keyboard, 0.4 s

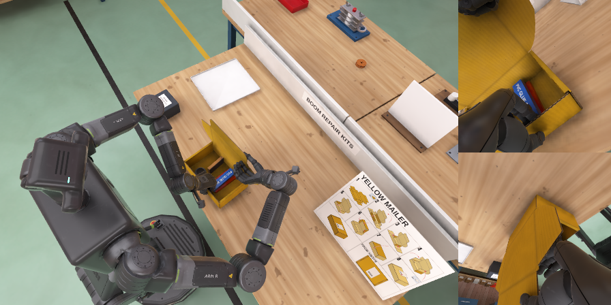R 68 1011 498, -59 4 81, -23 95 -21, 40, tips 16 19 125, 21 74 126, 4 74 125, -13 75 122, -27 77 109. L -75 1213 442, -3 100 -3, -80 -4 -59, 3, tips 15 -35 124, 21 -52 126, 4 -53 125, -13 -52 122, -28 -53 109. Base. Camera 2060, 1 89 46, 100 -1 0

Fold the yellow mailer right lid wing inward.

R> a16 f3 s9 i4 q2 l18 L> x3 thumb 6 -43 -24 index -2 22 -13 middle 1 7 -6 ring 1 7 -2 little 0 3 0
